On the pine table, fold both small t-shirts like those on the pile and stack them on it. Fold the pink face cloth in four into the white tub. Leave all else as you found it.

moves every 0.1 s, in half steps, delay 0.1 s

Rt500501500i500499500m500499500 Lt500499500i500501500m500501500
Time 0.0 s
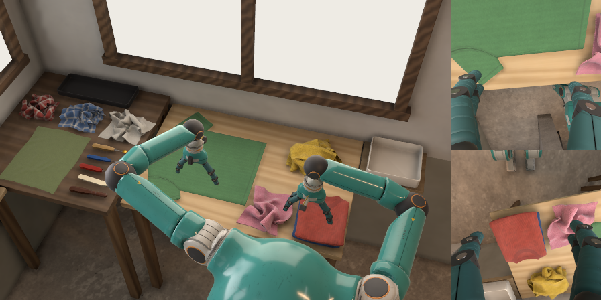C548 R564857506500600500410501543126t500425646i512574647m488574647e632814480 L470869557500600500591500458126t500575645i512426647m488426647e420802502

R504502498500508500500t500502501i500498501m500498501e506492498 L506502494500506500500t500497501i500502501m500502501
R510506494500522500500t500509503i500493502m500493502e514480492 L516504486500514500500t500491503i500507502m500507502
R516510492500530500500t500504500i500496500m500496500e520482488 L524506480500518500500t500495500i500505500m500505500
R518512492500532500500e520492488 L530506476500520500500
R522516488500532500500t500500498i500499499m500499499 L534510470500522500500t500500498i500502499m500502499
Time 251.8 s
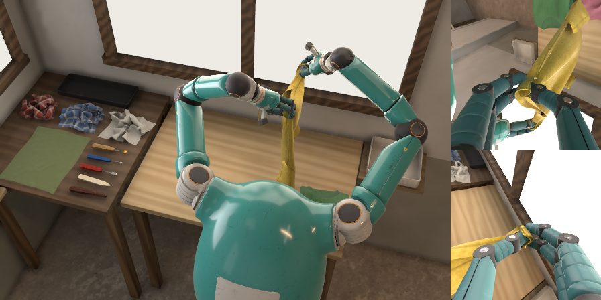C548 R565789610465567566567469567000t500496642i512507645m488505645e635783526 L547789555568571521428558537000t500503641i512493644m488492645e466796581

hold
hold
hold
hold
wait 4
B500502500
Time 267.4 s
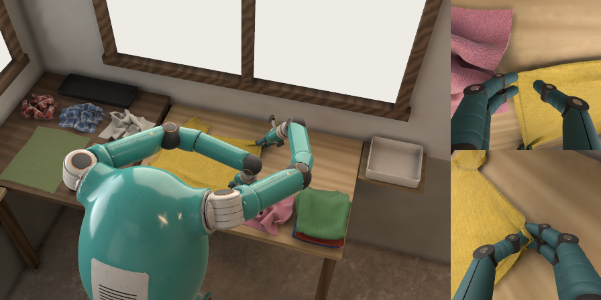C548 R531901622446579530578534552000t500496641i512507645m488505645e556840531 L511895552487598518409481536022t500520645i512480647m488481647e448826565

L484468524496514496500
L472470540494522498500
L462470550494524498500
L456470558494524498500
L452470566494522498500
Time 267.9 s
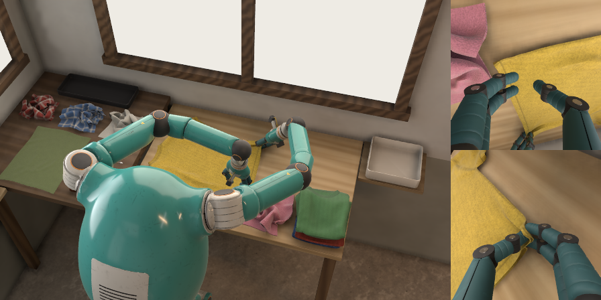C548 R530902621446579530578534552000t500496641i512507645m488505645e556840531 L504886561493599516415486551021t500520645i512481647m488481647e439822576

L450470572494522498500
L446470576496524500500
L444472576496524500500e426478544
L446476578494522498500e426480538
L448480578494522498500
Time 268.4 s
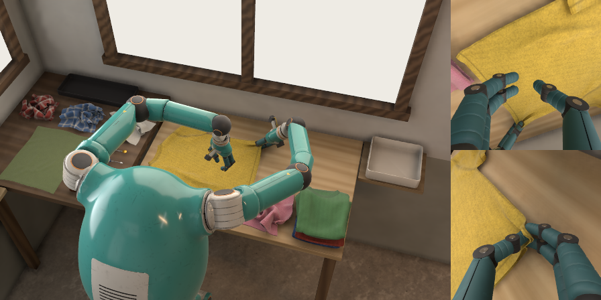C548 R530902621446579530578534552000t500496641i512507645m488505645e556840531 L490879581498599512428490569021t500520645i512481647m488481647e420817590

L450482576494524498500
L452490578496524500500
L456498582502526502500
L458508586504528502500
L456514590504528502500
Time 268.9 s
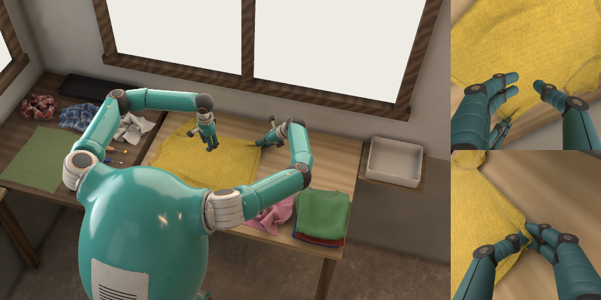C548 R530902621446579530578534552000t500496641i512507645m488505645e556840531 L478876603501600510446492584021t500520645i512481647m488481647e403815596

L456516594504528502500
L456516596506530504500
L458516596506530504500
L460516592504530502500e482500502
L462516586504528502500
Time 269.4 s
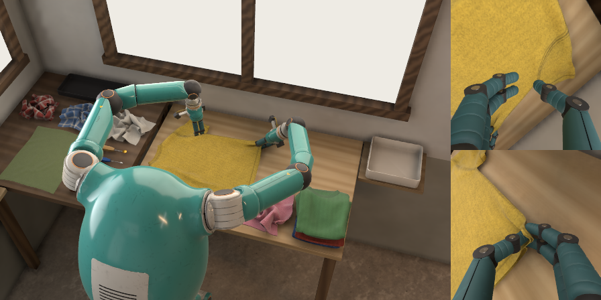C548 R530902621446579530578534552000t500496641i512507645m488505645e556840531 L466881628502599513470488595021t500520645i512481647m488481647e394817598

L466514578506528502500
L470514568506530502500
L474510558506530502500
L482508540504522502500
hold
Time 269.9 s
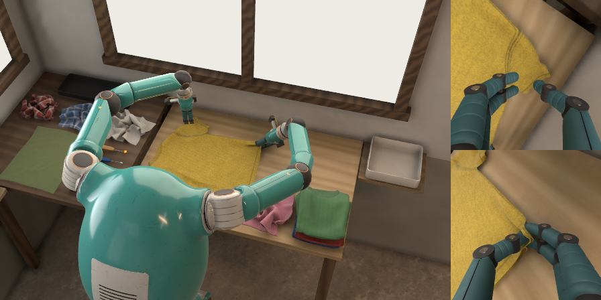C548 R530902621446579530578534552000t500496641i512507645m488505645e556840531 L457884647504599516496484599021t500520645i512481647m488481647e392818598

L500500502
hold
hold
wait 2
R498500498 B501500500
R498500494 B503500500
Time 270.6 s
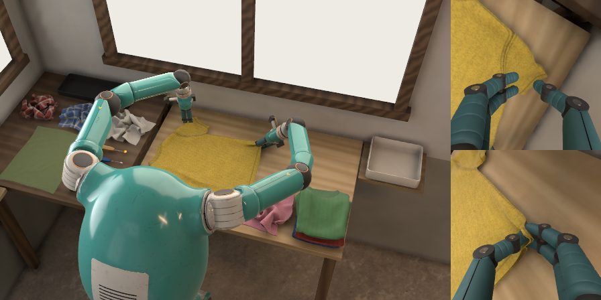C548 R530901621446579530578534552000t500496641i512507645m488505645e556840531 L457884648504599517498483599021t500520645i512481647m488481647e392818598

R500500490 B505500500
R498500488 B506501500
R498500486 B508501500
R496500482 B509501500
R496502482 B510501500
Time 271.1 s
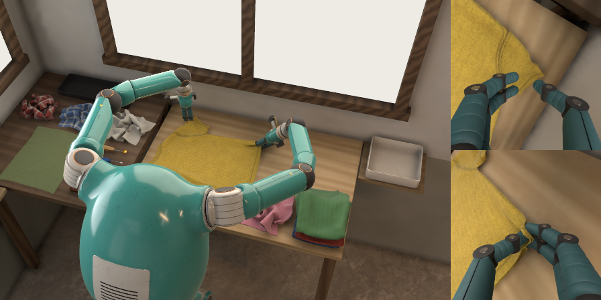C548 R530901621446579530579534552000t500496641i512507645m488505645e559840531 L458884651504599517498483599021t500520645i512481647m488481647e393818601

R498502482 B510501500
R498500480 B510501500
R496500480e516492482 B509501501
R496500484 B508500501
R496498486 B507500500
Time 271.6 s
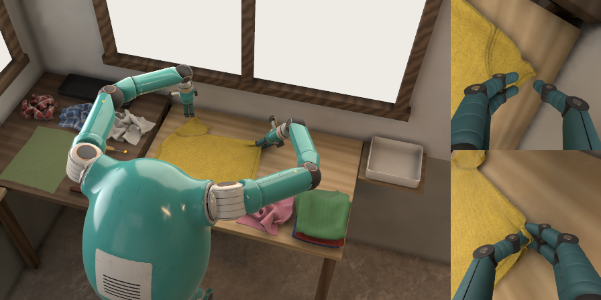C548 R530902622446579530578534552000t500496641i512507645m488505645e564840531 L459884656504599517498483599021t500520645i512481647m488481647e394818606

R498498488 B506501500
R500500492 B504501500
R498500496 B503500500
hold
hold
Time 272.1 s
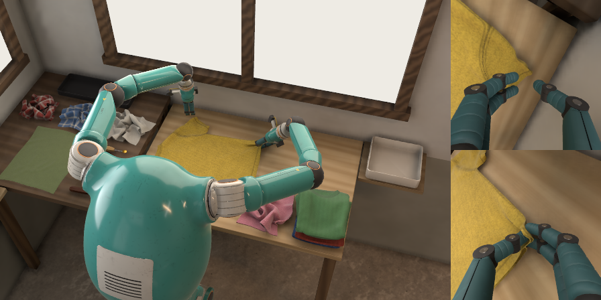C548 R530901622446579530578534552000t500496641i512507645m488505645e566839531 L459884659504599517498483599021t500520645i512481647m488481647e394818609

hold
hold
hold
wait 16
L502510500498500500500
L506522502494500500500
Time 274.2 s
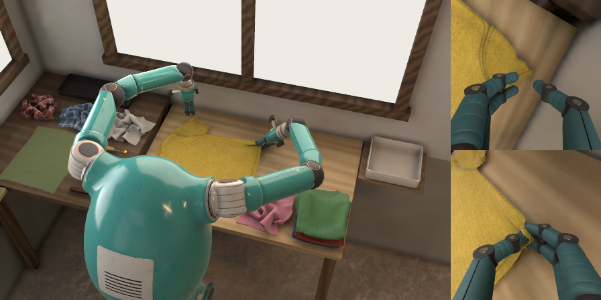C548 R530901622446579530578534552000t500496641i512507645m488505645e566839531 L459884659504599517498483599021t500520645i512481647m488481647e395819609

L510534502494500500500
L510538504494500500500
L510542502494500500500
L510542502494498498500
L510538502494498498500
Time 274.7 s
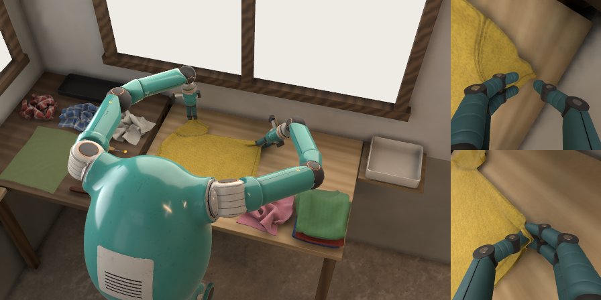C548 R530901622446579530578534552000t500496641i512507645m488505645e566839531 L461893659503599511498489599021t500520645i512481647m488481647e400824607

L508536502496500500500
L504530502498500500500
L500524502
L500518502
L500516500
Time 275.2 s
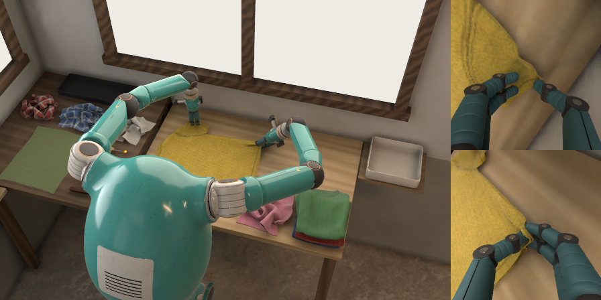C548 R530901622446579530578534552000t500496641i512507645m488505645e566839531 L463902660504600508497492600021t500520645i512481647m488481647e406829605

hold
L500504500
Li500499500
hold
Li500499500
L500504498t500496499i500502500m500503499
Lt500493498i500505499m500505499
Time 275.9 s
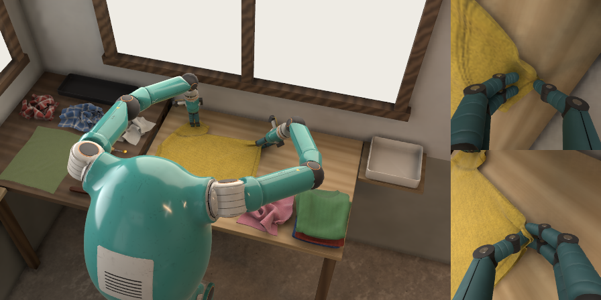C548 R530902622446579530578534552000t500496641i512507645m488505645e566839531 L463904659504600508497492600020t500519645i512482646m488482646e407830605

L500504498t500489496i500508498m500508497
L500504498t500488495i500509497m500509497
L500502498t500491497i500507498
L500500498t500496499m500505499
hold
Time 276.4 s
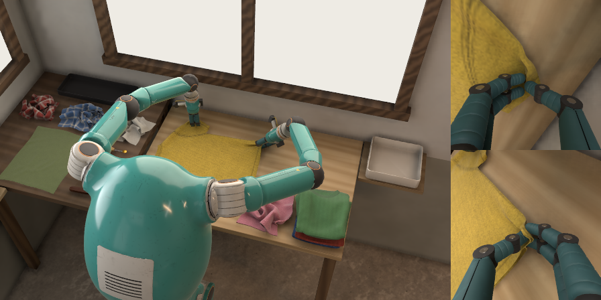C548 R530902622446579530578534552000t500496641i512507645m488505645e566839531 L463904659504600508497492600000t500506641i512492643m488491643e406830605

L500500498t500498500i500503500m500503500
L500500498t500490496i500509498m500508498
L500500498t500488494i500510496m500510496
L500500498t500488494i500510496m500510496
L500500496i500510496m500510496
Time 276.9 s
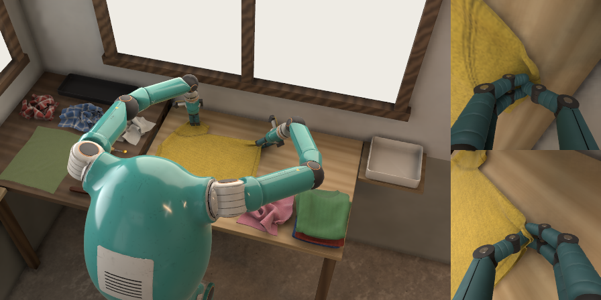C548 R530901622446579530578534552000t500496641i512507645m488505645e566839531 L463904658504600508497492600000t500501640i512497642m488496643e405830605

Lt500490495
L498500498t500490495m500510496
L500500498t500489495i500509496
L500500498t500489494m500511495
Lt500488494i500510496
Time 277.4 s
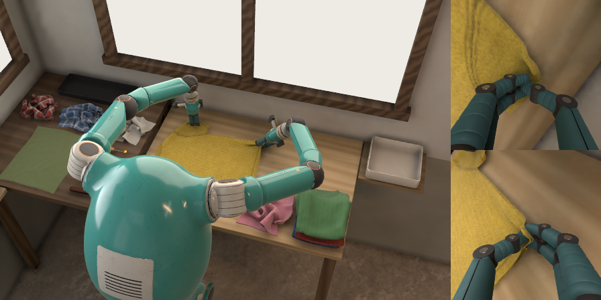C548 R530901622446579530578534552000t500496641i512507645m488505645e566839531 L463904658504600508497492600000t500501641i512498643m488497644e405830605

L500500498
Li500511495m500511495
L500500500t500488493m500512495
hold
Li500511494
Lt500487493i500512494m500512494
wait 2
L500496500t500489494i500510495m500510495
L500490500t500498499i500503499m500502499
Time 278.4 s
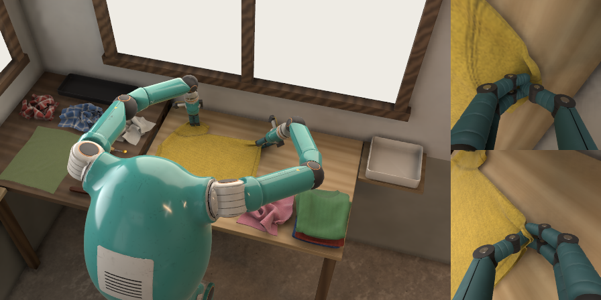C548 R530901622446579530578534552000t500496641i512507645m488505645e566839531 L463904657504600508497492600000t500500641i512498644m488498644e404830606

L500488500t500508503i500494502m500494502
L500490500t500512504i500491502m500491502
L500494502496500502500t500513504i500490502m500490502
L502498502492500504500t500508502i500494501m500494501
L502500502492500504500t500508501i500493501m500493501
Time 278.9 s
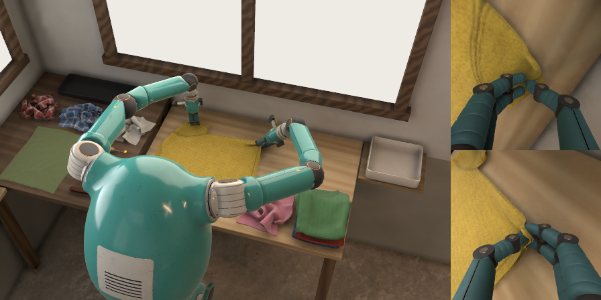C548 R530901622446579530578534552000t500496641i512507645m488505645e566839531 L463902658504600507497493600002t500510645i512490646m488491646e405829606

L502500502492500504500t500504500i500496500m500496500
L500500502492500504500t500507500i500493500m500493500
L502502500492500502500
L500506500
L500508500t500501500
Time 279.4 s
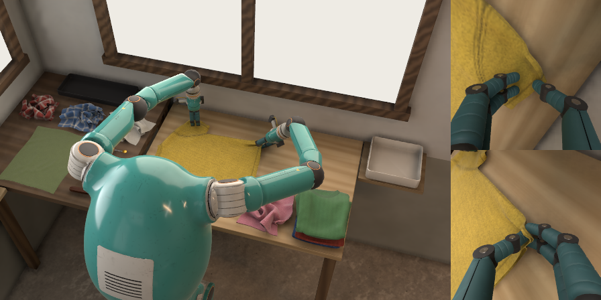C548 R530901622446579530578534552000t500496641i512507645m488505645e566839531 L463902658500600499497501600020t500519646i512482647m488482647e415829602

L498510502
L500510500
hold
L500504500
hold
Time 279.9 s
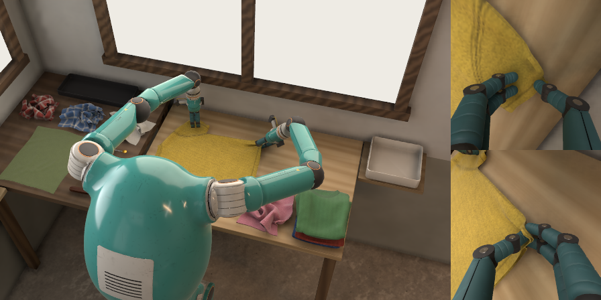C548 R530901622446579530578534552000t500496641i512507645m488505645e566839531 L463904658500600499497501600023t500520645i512480647m488480647e417830602

hold
L500504498i500501500m500501500
Lt500496499i500503499m500503499
L500504498t500492497i500507498m500506498
L500504496t500488496i500509497m500509497
hold
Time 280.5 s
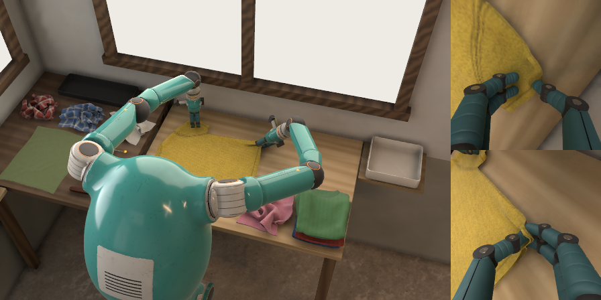C548 R530902622446579530578534552000t500496641i512507645m488505645e566839531 L463904658500600499497501600017t500517644i512483646m488483646e416830602

Lt500493498i500506498m500506498
Li500504500m500504500
L500500500t500499500
L500500498t500500501
L500500498t500498500i500503499m500503499
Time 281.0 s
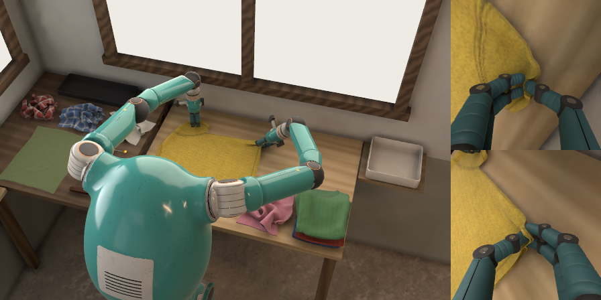C548 R530901622446579530578534552000t500496641i512507645m488505645e566839531 L463904657500600499497501600000t500507641i512491644m488491644e415830602

L500500498t500490496i500508497m500508497
L500500496t500485493i500512495m500512495
Lm500512495
L500500498t500486493i500511496m500513495
hold
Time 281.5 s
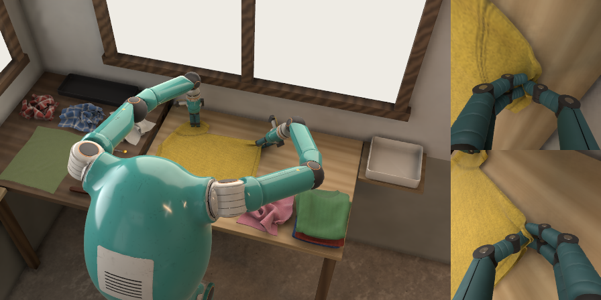C548 R530901622446579530578534552000t500496641i512507645m488505645e566839531 L463904656500600499497501600000t500505642i512494643m488492644e414830603

L500500498t500486492i500511495
L500500496t500485492i500511495m500514494
hold
hold
Lt500485492m500515494
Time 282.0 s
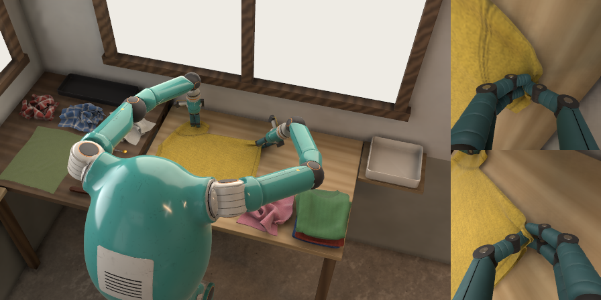C548 R530901622446579530578534552000t500496641i512507645m488505645e566839531 L463904656500600499497501600000t500504642i512499642m488492645e413830603

hold
hold
Li500508496m500516493
Lt500485491
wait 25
R500496498504494498500 L498492498504504500500
R498492496510488496500 L496480496506506500500
R498488494512486494500 L494470496508506498500e456478516
R498488494512486494500 L494466494508506498500e456474516
